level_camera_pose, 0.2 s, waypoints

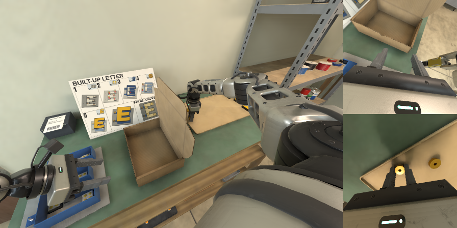R 118 505 583, 0 100 0, -13 0 99, 24. L -216 385 195, 60 64 48, 63 0 -78, 64. Base. Head -39 39. Camera 524, 0 63 78, 100 0 0
R529626396500600500487500599024 L446596299560564548563500422064 B500500500 E500500

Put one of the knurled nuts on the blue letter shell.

R530623396500600500488500599000
